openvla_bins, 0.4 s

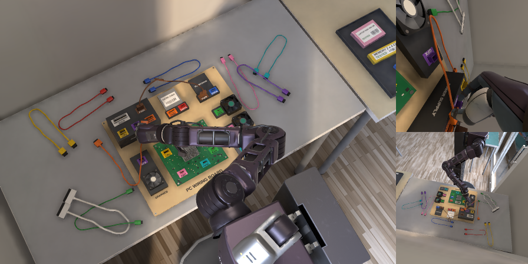R -179 -5 1621, -25 -31 92, -95 28 -16, 8, tips 12 24 105, 13 54 106, 5 36 62, -8 34 55, -18 32 49. Base. Camera 1583, 3 -40 -92

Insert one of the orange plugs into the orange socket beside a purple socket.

128 131 136 128 128 128 25 128 128 128 128 128 128 128 128 128 128 128 128 128 129 129 128 128 128
